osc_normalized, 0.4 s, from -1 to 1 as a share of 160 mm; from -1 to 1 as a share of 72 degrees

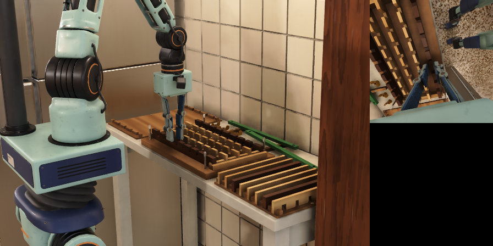R 365 112 62, 0 0 -100, -100 -1 0, 20. Base. Camera -465 -1295 590, 50 81 -29, 85 -53 -3

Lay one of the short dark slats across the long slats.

[0.057, -0.319, 0.175, -0.001, -0.002, 0.192, 0.71, 0.000, 0.000, 0.000]
